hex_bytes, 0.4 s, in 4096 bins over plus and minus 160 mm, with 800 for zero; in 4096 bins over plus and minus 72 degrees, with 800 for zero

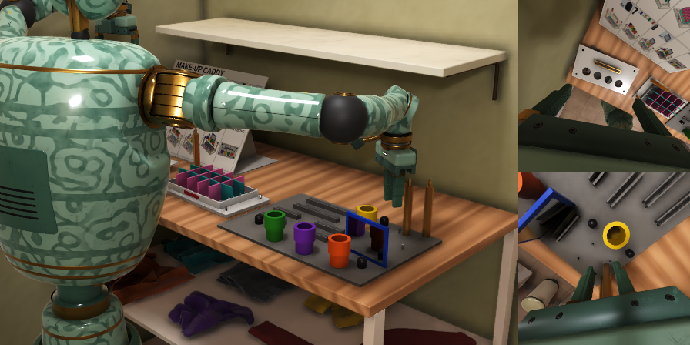R 293 584 1501, 0 100 0, -25 0 97, 34. L -405 365 2058, 0 100 0, 88 0 -47, 110. Base. Camera 685, 0 33 94, 100 1 0

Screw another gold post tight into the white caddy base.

6EA7F2831800800800B08800800800800800800000800800800
